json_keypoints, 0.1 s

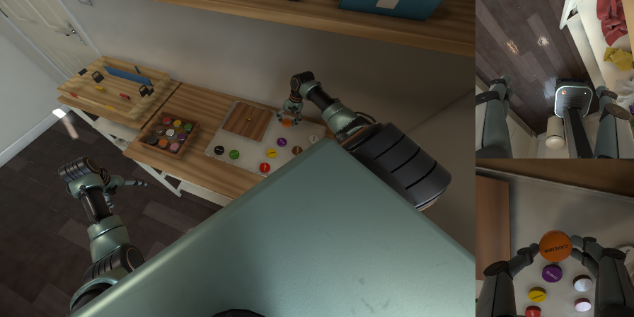R 427 -592 923, 0 -1 -100, -71 -70 1, 47, tips 0 -32 145, 12 31 146, -12 32 146. L 543 237 896, 0 0 -100, 0 -100 0, 126, tips 0 75 145, 12 -74 147, -12 -74 147. Base. Camera 106 -39 1574, 39 -28 -88, -58 -82 0
{"right": {"points": [428.0, -590.1, 1042.8, 451.1, -568.2, 922.4, 403.8, -615.0, 923.2], "thumb": [0.0, -32.1, 145.2], "index": [11.5, 31.3, 146.1], "middle": [-11.5, 31.9, 146.3]}, "left": {"points": [543.7, 237.0, 1016.4, 543.4, 164.2, 896.2, 543.4, 310.3, 896.5], "thumb": [0.0, 75.1, 145.4], "index": [11.5, -74.1, 146.5], "middle": [-11.5, -74.1, 146.5]}, "base": [0.0, 0.0, 0.000]}

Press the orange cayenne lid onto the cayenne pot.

{"right": {"points": [430.7, -557.0, 1059.1, 449.1, -539.5, 938.9, 412.0, -575.7, 939.2], "thumb": [0.0, -25.9, 144.1], "index": [11.5, 26.7, 145.3], "middle": [-11.5, 26.8, 145.3]}, "left": {"points": [544.2, 236.5, 1016.4, 544.0, 163.7, 896.3, 544.0, 309.8, 896.5]}, "base": [-0.1, 0.0, -0.001]}
